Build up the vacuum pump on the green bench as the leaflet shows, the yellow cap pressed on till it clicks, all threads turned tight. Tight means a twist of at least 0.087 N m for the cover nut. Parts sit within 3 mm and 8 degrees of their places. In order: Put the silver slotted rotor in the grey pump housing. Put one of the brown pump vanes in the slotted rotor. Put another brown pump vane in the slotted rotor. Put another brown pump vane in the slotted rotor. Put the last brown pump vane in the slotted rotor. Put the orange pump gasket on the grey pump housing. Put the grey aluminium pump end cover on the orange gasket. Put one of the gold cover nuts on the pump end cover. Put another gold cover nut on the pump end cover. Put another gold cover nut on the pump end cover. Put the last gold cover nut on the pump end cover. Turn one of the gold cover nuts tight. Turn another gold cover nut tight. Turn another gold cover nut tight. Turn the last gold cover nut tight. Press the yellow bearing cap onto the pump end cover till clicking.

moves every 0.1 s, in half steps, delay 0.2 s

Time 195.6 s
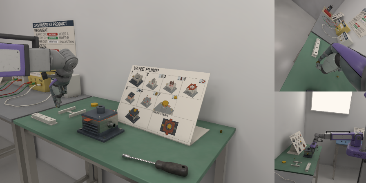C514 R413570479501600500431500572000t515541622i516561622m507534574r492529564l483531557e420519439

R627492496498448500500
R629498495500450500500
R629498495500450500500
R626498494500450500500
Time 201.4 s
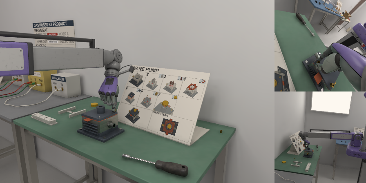C514 R474576478505600508484509402000t514539623i516563622m507533571r492529565l482531557e458522481

R500488498490458503500i500502500
R500478498486432504500m500500501r500500501
R499468504487414506500t500496500i499503501m500500503r500501505l500500502
R494466527492404503500t500493500i499503501m500502511r500501506l500500508
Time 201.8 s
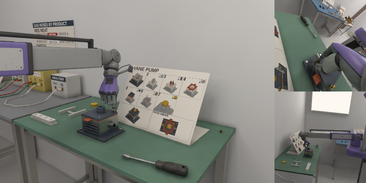C514 R474576478504600506496506400000t514538623i516564622m507533570r492529564l482531557e455522482

R490472554496398501500m500501507l500499509
R485484579500398498500t501496499m499503511r500502508l500501509
R483492591502398498500m499502507r499502507
R482496596502400498500i500499500m500502507r500501504l500502505
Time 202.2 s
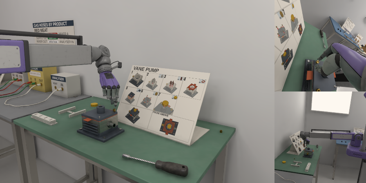C514 R473570483499600500553501415004t514532623i515568623m507534578r492529570l482530563e443518482

R480496598502398500500i500498500r500500502
R482498598502398500500i500497500m500501502r500500501
R482498598504398499500l500501502
R482498598504398499500
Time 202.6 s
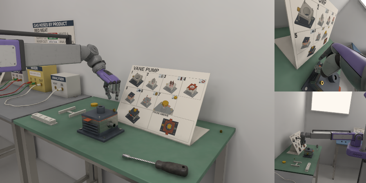C514 R470570501499600499594501466006t515531622i515567623m506536586r492531577l482532569e432518484

R482500598504398499500
R482510598504400501500
R483526593504404501500
R488558572504424501500
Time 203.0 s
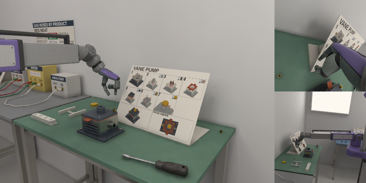C514 R467570520500600498595501532005t515531622i515565623m506536587r491531578l482533570e431518486

R491586550504448501500
R495592523504472501500
R497576507
R500544498
